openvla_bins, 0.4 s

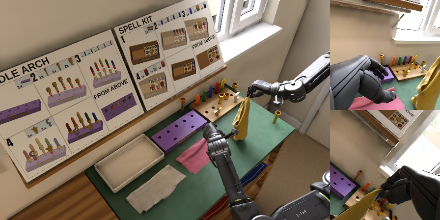R 376 -63 1207, -36 44 82, -63 -76 14, 0, tips 12 38 104, 18 42 106, 2 41 107, -11 38 102, -24 40 92. L 227 86 1141, 53 9 85, 65 60 -46, 36, tips 13 -15 105, 18 -64 105, 3 -64 105, -11 -64 102, -23 -66 92. Base. Camera 1091, 0 -70 -72

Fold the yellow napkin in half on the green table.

145 131 154 122 138 125 0 128 128 128 128 128 128 128 128 128 128 128 128 128 128 128 138 123 132 109 110 142 121 128 129 128 128 128 128 128 128 128 128 128 128 128 127 128 128 128 128
